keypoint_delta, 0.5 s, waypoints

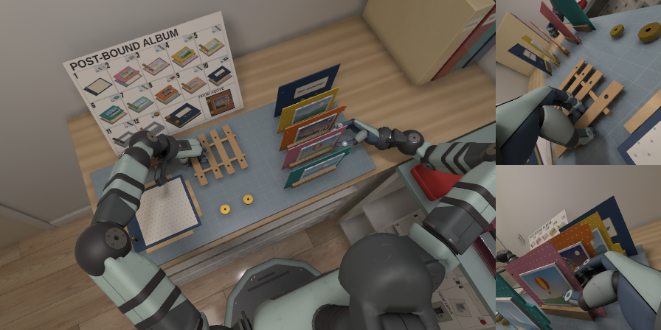R 255 860 417, -90 15 -41, -42 -3 91, 17, tips 13 24 104, 18 54 105, 3 54 105, -10 55 102. L -147 917 371, 1 100 0, -91 1 -41, 26, tips 13 -20 105, 20 -58 105, 5 -59 105, -9 -34 55. Base. Camera 952, 1 93 37, 100 -1 0

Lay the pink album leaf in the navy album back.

R495500496502501496498500504t500500500i500500500m500500500r500500500 L500502500496499499504499503t500500500i500499500m500500500r500500500 B500500500
